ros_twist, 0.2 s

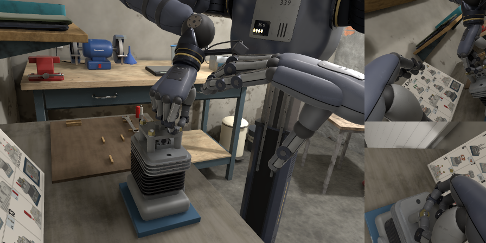R 492 -3 1055, 0 0 -100, 97 25 0, 1, tips 18 35 105, 19 59 108, 7 43 66, -9 40 59, -21 40 53. L 594 196 1166, 3 -64 -76, -4 76 -65, 96, tips 15 12 123, 21 -106 124, 4 -107 125, -13 -107 121, -28 -103 103. Base. Camera 895 335 1286, -72 -58 -36, -65 76 7

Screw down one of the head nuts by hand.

right_twist: {linear: {x: -0.005, y: -0.001, z: 0.000}, angular: {x: 0.03, y: 0.01, z: -2.05}}
right_gripper: {position: 0.000}
right_thumb: {thumb_x: 0.003, thumb_y: -0.006, thumb_z: 0.005}
right_index: {index_x: 0.000, index_y: 0.000, index_z: 0.000}
right_middle: {middle_x: 0.000, middle_y: 0.005, middle_z: -0.005}
right_ring: {ring_x: 0.000, ring_y: 0.000, ring_z: 0.000}
right_little: {little_x: 0.000, little_y: 0.000, little_z: 0.000}
left_twist: {linear: {x: 0.000, y: 0.000, z: 0.000}, angular: {x: 0.00, y: 0.00, z: 0.00}}
left_gripper: {position: 0.096}
left_thumb: {thumb_x: 0.000, thumb_y: 0.000, thumb_z: 0.000}
left_index: {index_x: 0.000, index_y: 0.000, index_z: 0.000}
left_middle: {middle_x: 0.000, middle_y: 0.000, middle_z: 0.000}
left_ring: {ring_x: 0.000, ring_y: 0.000, ring_z: 0.000}
left_little: {little_x: 0.000, little_y: 0.000, little_z: 0.000}
cmd_vel: {linear: {x: 0.000, y: 0.000}, angular: {z: 0.00}}
